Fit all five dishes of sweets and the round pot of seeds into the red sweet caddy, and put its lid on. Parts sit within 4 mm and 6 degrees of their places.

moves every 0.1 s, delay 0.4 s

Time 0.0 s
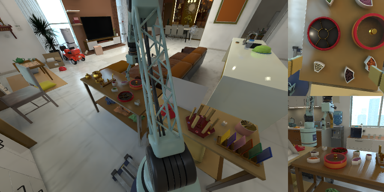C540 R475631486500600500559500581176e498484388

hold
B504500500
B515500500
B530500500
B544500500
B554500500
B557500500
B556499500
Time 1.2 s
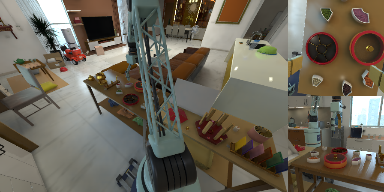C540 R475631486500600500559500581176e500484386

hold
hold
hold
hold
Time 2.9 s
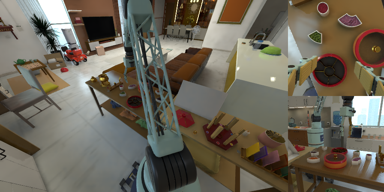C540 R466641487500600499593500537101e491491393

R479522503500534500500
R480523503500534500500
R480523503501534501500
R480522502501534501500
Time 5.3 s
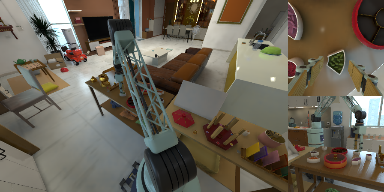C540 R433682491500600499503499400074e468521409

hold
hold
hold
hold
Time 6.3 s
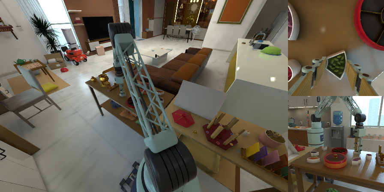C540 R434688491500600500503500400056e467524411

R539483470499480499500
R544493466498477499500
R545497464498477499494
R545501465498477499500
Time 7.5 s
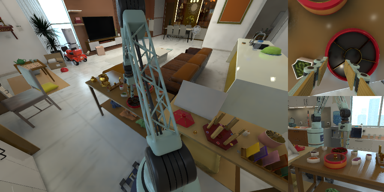C540 R463676469500600501553501415050e485499398

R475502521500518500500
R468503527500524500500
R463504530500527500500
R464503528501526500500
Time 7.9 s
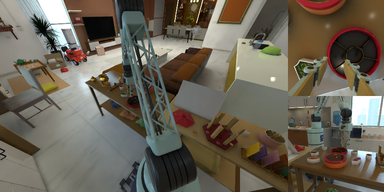C540 R460676471500600500548500412052e484500399

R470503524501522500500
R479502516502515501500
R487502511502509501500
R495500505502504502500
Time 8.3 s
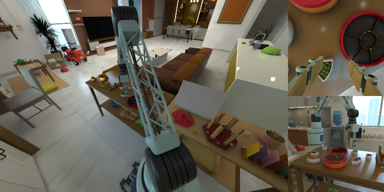C540 R447678482501600499514499401074e477508403

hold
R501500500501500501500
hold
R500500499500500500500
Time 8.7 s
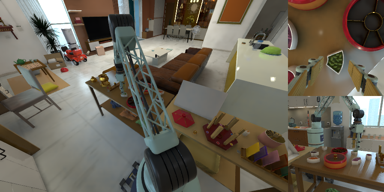C540 R438678488501600499494499400074e471516406

R500501500
R500505500
R500512500
R500516500
R500517500
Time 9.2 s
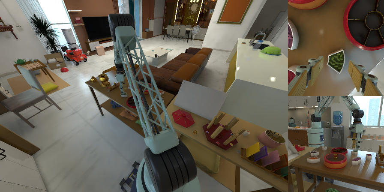C540 R438678488500600500494500400074e471515406

R500516500
R500513500500500500474
R500508500
R500503500
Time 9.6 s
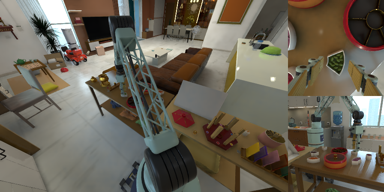C540 R438682488500600500494500400074e471518408

hold
hold
hold
hold
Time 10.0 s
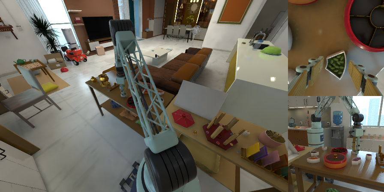C540 R438688488500600500494500400070e470521410

R501496500
R503491498500498500500
R509481493500494500500
R517475487500489500500
R527475479500484500500
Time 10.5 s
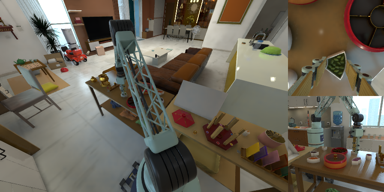C540 R438688488500600500494500400056e470521410

R535481472499479500500
R540490468498475499500
R542496467498474499500
R543500466498474499500
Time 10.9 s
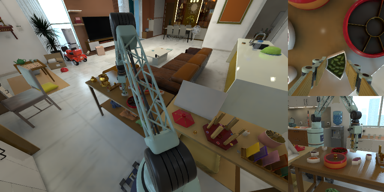C540 R443680484500600501505501400056e473514406

R543502465498473499500
R543502466498473498500
R542503467498474498500
R538503470498477498500
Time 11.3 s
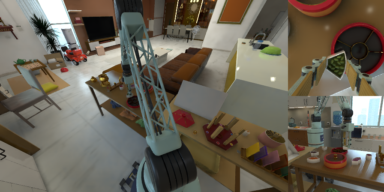C540 R460676471499600502540502408056e482501400

R532503475498481499500
R522502483498486499500
R514501490499491499500
R506501495
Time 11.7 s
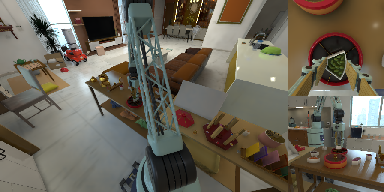C540 R478677457499600501571502430056e492493396

hold
hold
hold
R499503500
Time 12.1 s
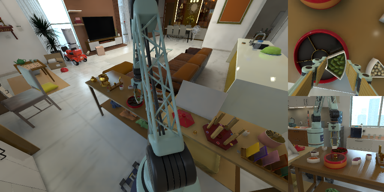C540 R486678451499600501583501444056e499490394

R499506500
R500511500
R500513500
R500514500
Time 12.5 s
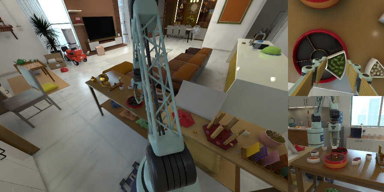C540 R486678451500600500583500444056e498490394

R500512500
R500508500
R500505500500500500518
R500502500
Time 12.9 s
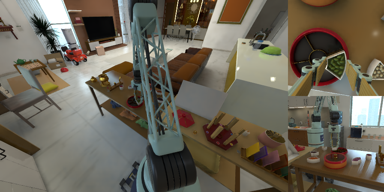C540 R486683451500600500583500444056e498493397

hold
hold
hold
hold
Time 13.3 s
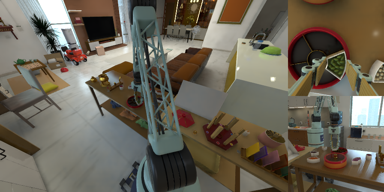C540 R486686451500600500583500444060e497496399

R500495500
R501489499
R505481496500501500500
R510478492500503500500
R520481484500506500500
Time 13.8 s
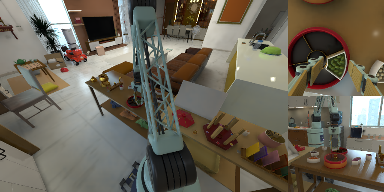C540 R486686451500600500583500444074e497496399

R529488475499509500500
R538496469499511500500
R542501465499512499500
R541504466499512499500
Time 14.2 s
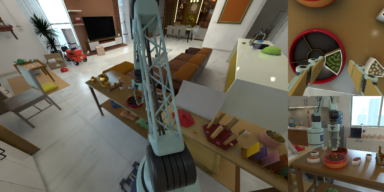C540 R489678449500600501581501441074e499491395

R535505470499510499500
R525504479499507499500
R515503487499505499500
hold
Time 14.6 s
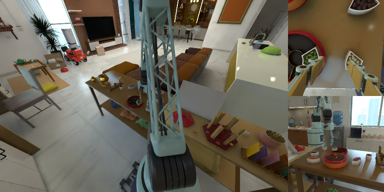C540 R505677435499600501571501429074e509484389

R502501498
hold
R500500500
R500501500
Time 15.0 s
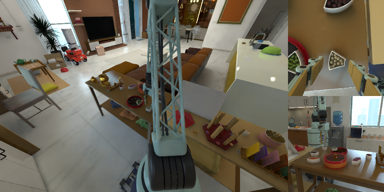C540 R514678428499600501563502423074e517482388

R500505500
R500511500
R500516500
R500518500
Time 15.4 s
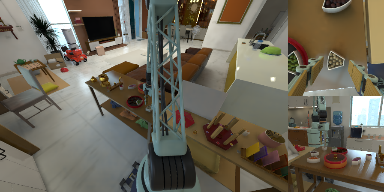C540 R514678428500600501563501423074e517482388

R500516500
R500513500500500500474
R500508500
hold
